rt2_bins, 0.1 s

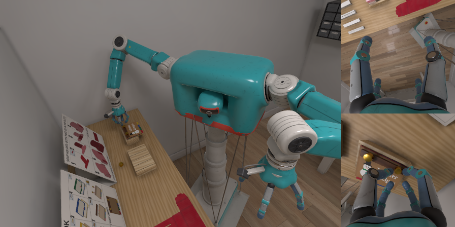R 223 -554 108, 0 0 -100, -72 -70 0, 32, tips 0 -23 123, 22 0 123, 0 23 123, -22 0 123. L 409 336 355, 0 0 -100, 0 -100 0, 126, tips 0 73 123, 73 0 123, 0 -73 123, -73 0 123. Base. Camera 766 334 851, -61 -53 -59, -59 80 -11

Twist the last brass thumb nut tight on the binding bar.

0 128 128 124 128 128 161 192 128 128 128 128 128 128 128 128 128 128 128 128 128 128 128 128 128 128 0 128 128 128 128 128 128 128 128 128 128 128 128 128 128 128
